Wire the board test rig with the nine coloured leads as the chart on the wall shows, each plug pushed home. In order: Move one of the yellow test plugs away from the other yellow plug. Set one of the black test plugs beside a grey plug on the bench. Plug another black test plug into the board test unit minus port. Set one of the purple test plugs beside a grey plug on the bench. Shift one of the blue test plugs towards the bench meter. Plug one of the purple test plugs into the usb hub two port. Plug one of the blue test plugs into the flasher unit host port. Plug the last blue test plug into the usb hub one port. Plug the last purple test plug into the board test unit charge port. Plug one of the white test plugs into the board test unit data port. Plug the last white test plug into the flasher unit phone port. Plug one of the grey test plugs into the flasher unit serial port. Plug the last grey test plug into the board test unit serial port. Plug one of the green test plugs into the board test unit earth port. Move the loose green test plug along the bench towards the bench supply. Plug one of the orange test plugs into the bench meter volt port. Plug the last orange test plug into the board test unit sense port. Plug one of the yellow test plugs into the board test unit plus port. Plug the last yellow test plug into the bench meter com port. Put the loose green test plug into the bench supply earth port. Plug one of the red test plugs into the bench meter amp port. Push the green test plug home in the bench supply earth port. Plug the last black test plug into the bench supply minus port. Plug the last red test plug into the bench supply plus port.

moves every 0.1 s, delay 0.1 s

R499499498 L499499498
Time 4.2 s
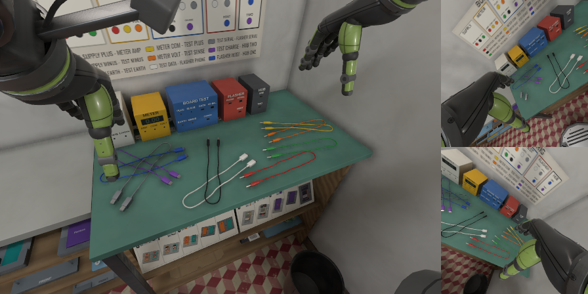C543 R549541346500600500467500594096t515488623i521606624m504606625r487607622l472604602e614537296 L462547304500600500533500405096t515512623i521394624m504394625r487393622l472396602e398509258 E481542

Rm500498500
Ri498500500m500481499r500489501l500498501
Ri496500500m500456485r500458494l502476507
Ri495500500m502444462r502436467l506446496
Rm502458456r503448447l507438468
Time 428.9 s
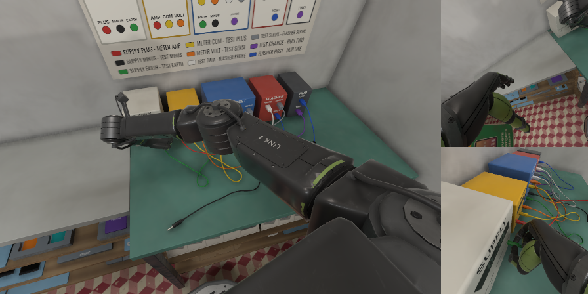C550 R446637373478587543595510529000t517537605i519556607m506545563r490543556l478541551e502572324 L391579257500600500550500413096t515512623i521394624m504394625r487393622l472396602e384553166 E471549

hold
hold
hold
Rt503517491i504482489r500500501l500500501
Rt502508496i502491494m500499504r500498503l501498502
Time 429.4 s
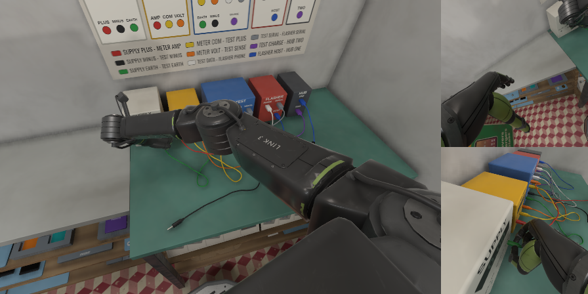C550 R446637374478587543595510529000t517537604i519556607m506545563r490543556l478541551e502572324 L391579257500600500550500413096t515512623i521394624m504394625r487393622l472396602e384553166 E471549

Rt501497501i500503499m500500506r500498505l501498505
Rt500494503i499507500m500498508r500498508l501498507
Rt501493503i499507500m500498505r500499507l500499506
Rt500494502i499506501m500499504
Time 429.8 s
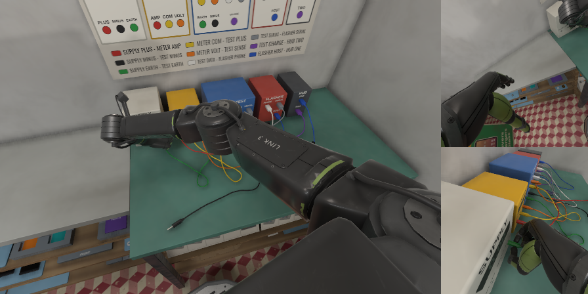C550 R446637374478587543595510529004t517533606i518561607m506543570r490540563l479539557e502572324 L391579257500600500550500413096t515512623i521394624m504394625r487393622l472396602e384553166 E471550

R502499499t500498500i500501501r500500502
Rt500501499m500501503r500500502l500500501
R503496498m500501503r500500501
R504491495m499501503
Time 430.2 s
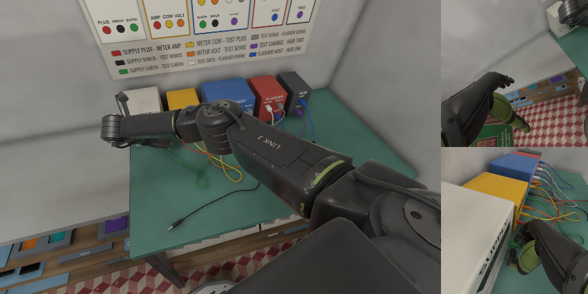C550 R446636374478587543595510529008t518530607i518563608m507543573r490540566l478539559e502572324 L391579257500600500550500413096t515512623i521394624m504394625r487393622l472396602e384553166 E471549

R505481490
R506471483
R511467478498496501500m500500499
R519469476496489502500
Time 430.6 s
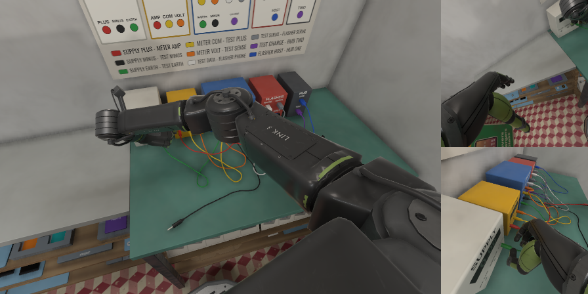C550 R448627368477587543595510530007t518531606i518563608m506544575r490540566l478539560e507568328 L392579257500600500550500413096t515512623i521394624m504394625r487393622l472396602e384553165 E471549

R526476478493483503500
R529485483490479503500
R530490486488478503500
R529491486487477502500
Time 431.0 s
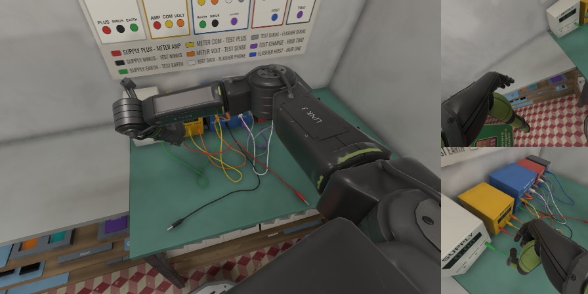C550 R459619359465590524583519552007t518531606i518563608m506544574r490540566l478539560e526561338 L391579257500600500550500413096t515512623i521394624m504394625r487393622l472396602e384553165 E471550

R528491486487477501500
R528492487488477501500
R529492487489476500500
R530491486490476499500
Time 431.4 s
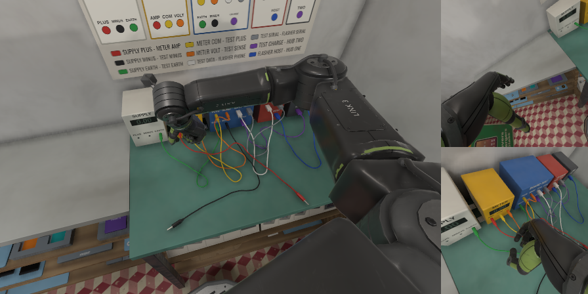C550 R471615352460591494560532573007t518531606i518563608m506544574r490540566l478539560e549558340 L391579257500600500550500413096t515512623i521394624m504394625r487393622l472396602e384553165 E471549

R530491486492476499500
R531491485494475499500
R533491484497474499500
R534491484501474499500
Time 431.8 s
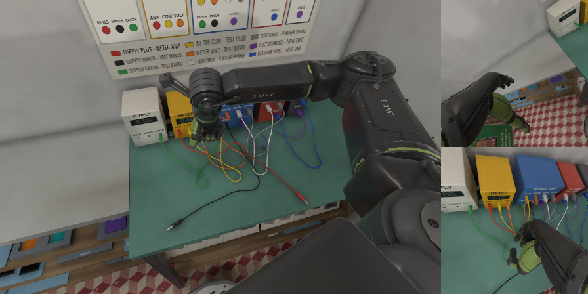C550 R484612345468590470530539587007t518531606i518563608m506544574r490540566l478539560e567555338 L391579257500600500550500413096t515512623i521394624m504394625r487393622l472396602e384553165 E471549

R534490483504475501500
R534490483507475503500
R534491483508476506500
R533492484509478508500
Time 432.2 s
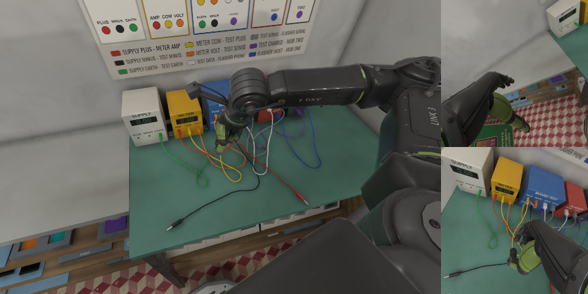C550 R499608338478592468493532595007t518531606i518563608m506544574r490540566l478539560e587553330 L391579257500600500550500413096t515512623i521394624m504394625r487393622l472396602e383553165 E471549

R531492484510479510500
R530492484509478511500
R529492484508478512500
R529492485507478512500
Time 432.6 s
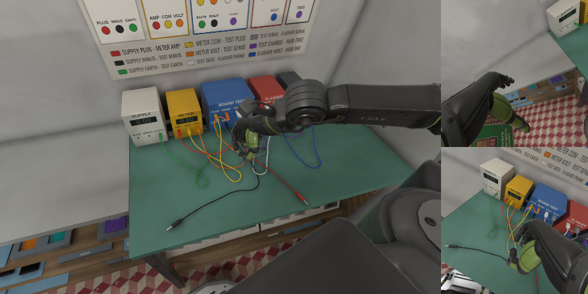C550 R513604331473592473459515590007t518531606i518563608m506544574r490540566l478539560e609553309 L391579257500600500550500413096t515512623i521394624m504394625r487393622l472396602e383553166 E471549

R526493487506481511500
R519495491504485508500e515499463
R512497495501490504500
R505498499500495502500
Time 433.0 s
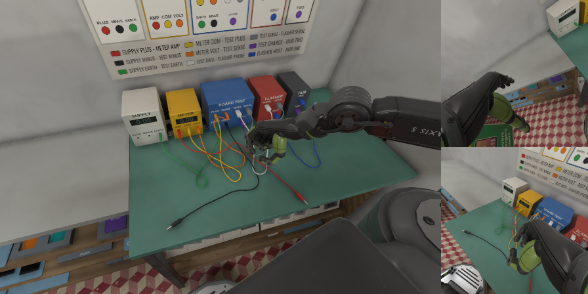C550 R522601327467590472436500577007t518531606i518563608m506544574r490540566l478539560e621551287 L391579257500600500550500413096t515512623i521394624m504394625r487393622l472396602e383553166 E471550

hold
hold
hold
hold
hold
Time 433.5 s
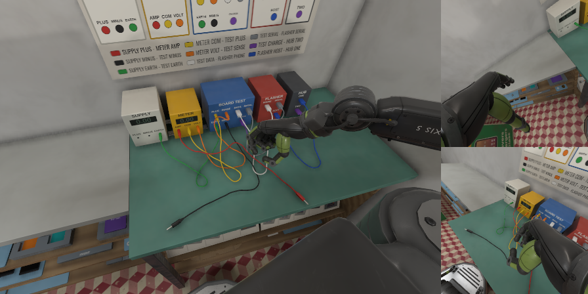C550 R523601327467590471434500575007t518531606i518563608m506544574r490540566l478539560e622551285 L391579257500600500550500413096t515512623i521394624m504394625r487393622l472396602e383553166 E471549

R499500499
hold
R499500500
hold
hold
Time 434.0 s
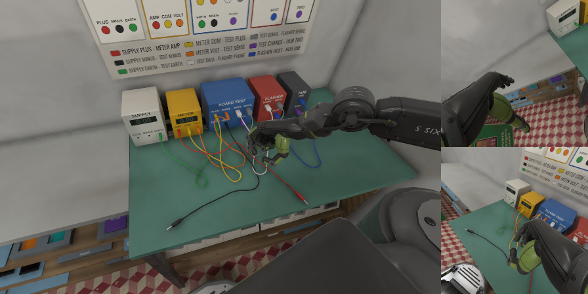C550 R523601326467590471434500575007t518531606i518563608m506544574r490540566l478539560e622551285 L391579257500600500550500413096t515512623i521394624m504394625r487393622l472396602e383553166 E471549

R500499500
B501506500
B502516499
B504528497
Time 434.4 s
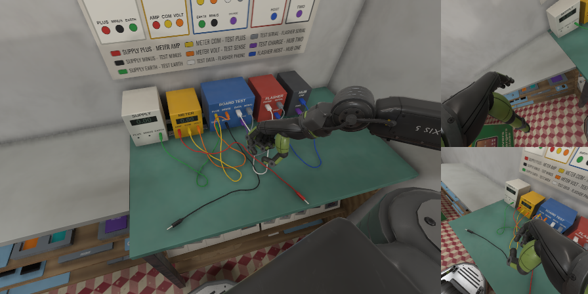C550 R522602326467590471434500575007t518531606i518563608m506544574r490540566l478539560e621551285 L391578257500600500550500413096t515512623i521394624m504394625r487393622l472396602e382553165 E471549

B506538496
B507547496
B507553495
B508556495
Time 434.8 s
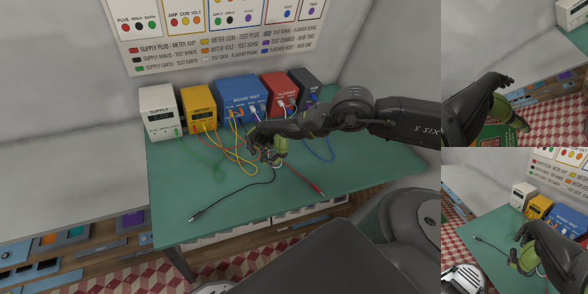C550 R522601326467590471434500575007t518531606i518563608m506544574r490540566l478539560e624551287 L390579257500600500550500413096t515512623i521394624m504394625r487393622l472396602e386553166 E471549

B508556495
B508553495
B507547495
B506540496
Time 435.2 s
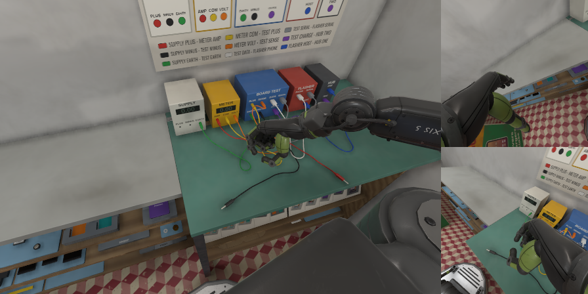C550 R523601327467590471434500575007t518531606i518563608m506544574r490540566l478539560e625551287 L391579258500600500550500413096t515512623i521394624m504394625r487393622l472396602e386553167 E471550

B504531497
B503519498
B501508499
hold
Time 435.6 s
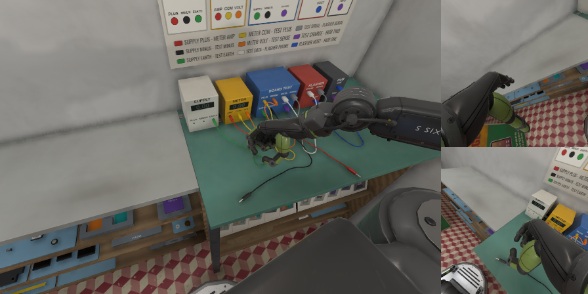C550 R524601327467590472434500575007t518531606i518563608m506544574r490540566l478539560e624551286 L392579258501600500550500413096t515512623i521394624m504394625r487393622l472396602e385553167 E471550

hold
hold
hold
hold
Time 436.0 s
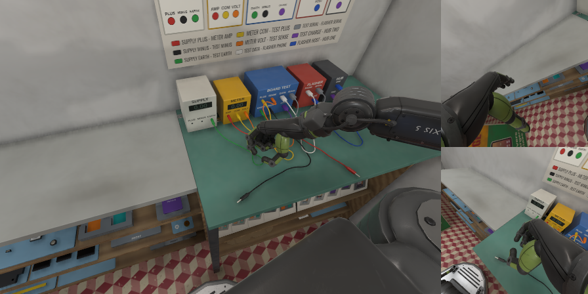C550 R522602326467590471434500575007t518531606i518563608m506544574r490540566l478539560e621551285 L391579257500600500550500413096t515512623i521394624m504394625r487393622l472396602e382553166 E471549

hold
hold
hold
E498500
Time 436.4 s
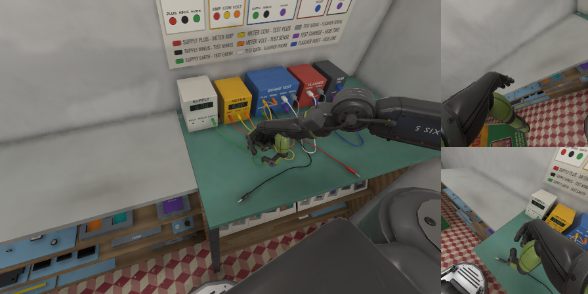C550 R523601326467590471434500575007t518531606i518563608m506544574r490540566l478539560e622551285 L391579257500600500550500413096t515512623i521394624m504394625r487393622l472396602e383553166 E471550

E482501
E455504
E431506
E423507
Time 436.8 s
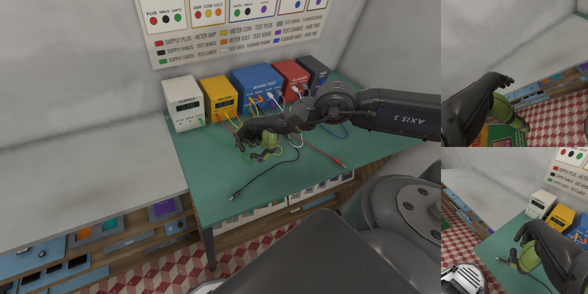C551 R512601328470590468426500568007t518531606i518563608m506544574r490540566l478539560e615551298 L389579245500600500559500419096t515512623i521394624m504394625r487393622l472396602e391553153 E465550

E438506
hold
hold
hold
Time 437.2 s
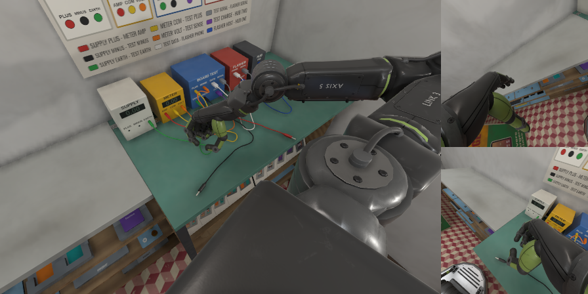C552 R487601328479590461412500547007t518531606i518563608m506544574r490540566l478539560e594550325 L388578218500600500577500436096t515512623i521394624m504394625r487393622l472396602e413553129 E450551

hold
hold
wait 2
R500513499t500498500i500501500
R499529499
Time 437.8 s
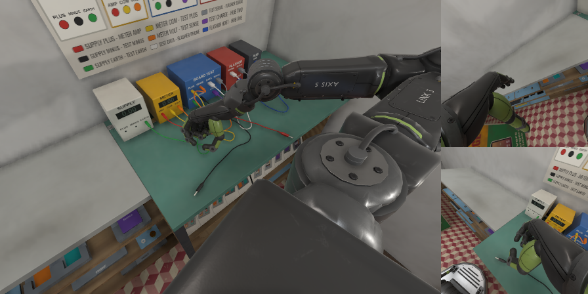C552 R486601328479590461411500546007t518531606i518563608m506544574r490540566l478539560e594550326 L389578216500600500578500437096t515512623i521394624m504394625r487393622l472396602e414553128 E450551

R499542500
R499549500500501500500
R500551500
R500548500
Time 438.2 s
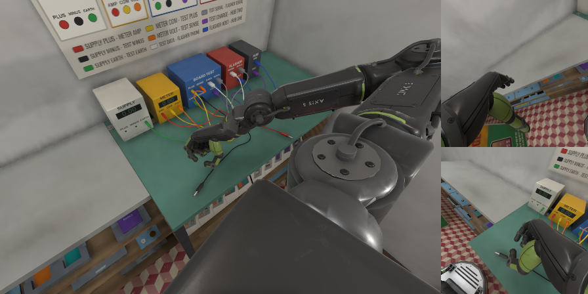C552 R486621328479590461412500547009t518529606i518564608m506544574r490540566l478539560e590550330 L389578216500600500578500437096t515512623i521394624m504394625r487393622l472396602e414553128 E450551

R500534499
R500519499
R501508500
R501502500
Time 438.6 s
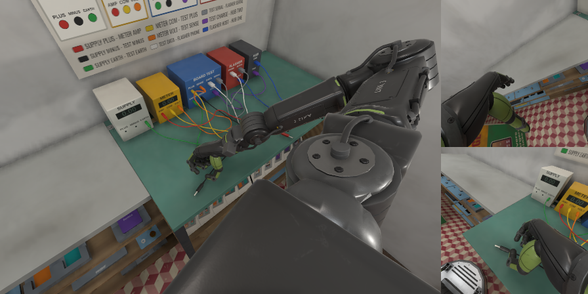C552 R486635327479590461412500547009t518529606i518564608m506544574r490540566l478539560e584553336 L389578216500600500578500437096t515512623i521394624m504394625r487393622l472396602e414552128 E450551

hold
hold
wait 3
R500499501
hold
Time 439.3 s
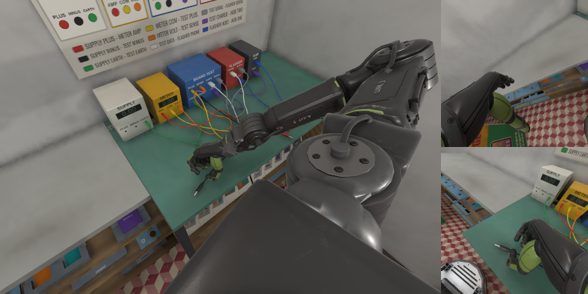C552 R486635327479590461412500547009t518529606i518564608m506544574r490540566l478539560e583553337 L389578216500600500578500437096t515512623i521394624m504394625r487393622l472396602e414552128 E450551

hold
hold
R499507496500501500500
R497514492500502500500
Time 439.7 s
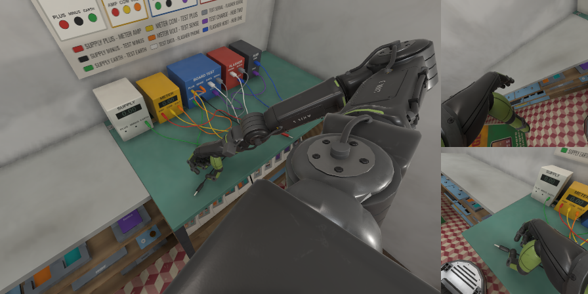C552 R486635328479590461412500547009t518529606i518564608m506544574r490540566l478539560e583553337 L389578216500600500578500437096t515512623i521394624m504394625r487393622l472396602e414553128 E450551

R496515491
R497514493500501500500
R498512496
R499509498
